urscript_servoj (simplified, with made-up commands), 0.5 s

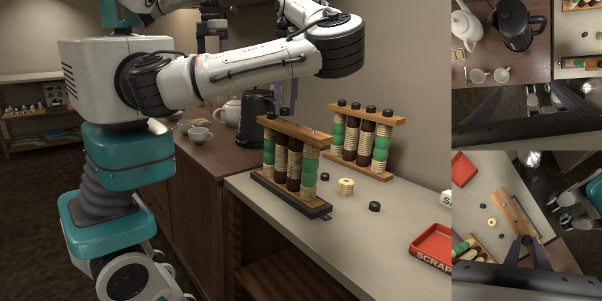R joints 106 46 -82 106 107 -105 -160, 417 -199 242, 0 0 -100, -69 73 0, 26. L joints 127 35 -96 99 122 -100 66, 400 141 314, 0 0 -100, 0 -100 0, 128. Torso joints 347. Base. Camera -153 -771 443, 51 78 -37, 83 -56 -2
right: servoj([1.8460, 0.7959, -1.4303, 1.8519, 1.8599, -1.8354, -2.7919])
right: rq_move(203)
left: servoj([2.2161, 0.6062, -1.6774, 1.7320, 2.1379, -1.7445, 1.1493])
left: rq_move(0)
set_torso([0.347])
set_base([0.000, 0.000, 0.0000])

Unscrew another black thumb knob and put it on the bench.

right: servoj([1.9020, 0.6708, -1.5084, 1.6005, 1.8439, -1.8297, -2.4149])
right: rq_move(255)
left: servoj([2.2173, 0.6057, -1.6767, 1.7301, 2.1390, -1.7463, 1.1486])
set_torso([0.346])
set_base([0.000, 0.000, -0.0001])
